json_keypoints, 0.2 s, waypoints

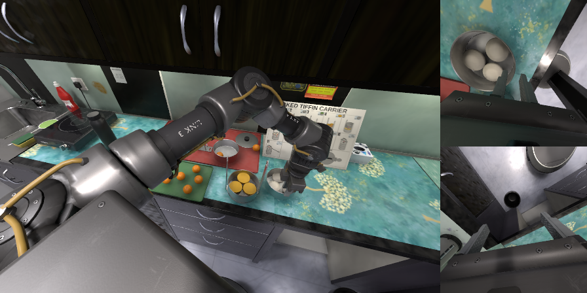R 355 -524 327, 0 0 -100, 0 100 0, 110. L 551 3 83, 0 0 -100, -91 -41 0, 26. Base. Head 33 44. Camera 119 44 656, 61 39 -69, 54 -84 0
{"right": {"points": [354.8, -523.6, 446.7, 354.8, -588.6, 326.7, 354.8, -458.6, 326.8]}, "left": {"points": [551.1, 3.0, 202.5, 530.0, -6.0, 82.5, 571.6, 12.6, 82.5]}, "base": [0.0, 0.0, 0.000], "head": [0.570, 0.768]}

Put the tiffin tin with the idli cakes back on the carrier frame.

{"right": {"points": [355.0, -523.7, 446.6, 355.0, -588.6, 326.6, 355.0, -458.6, 326.7]}, "left": {"points": [551.0, 3.1, 180.8, 529.8, -5.9, 60.9, 571.5, 12.8, 60.8]}}
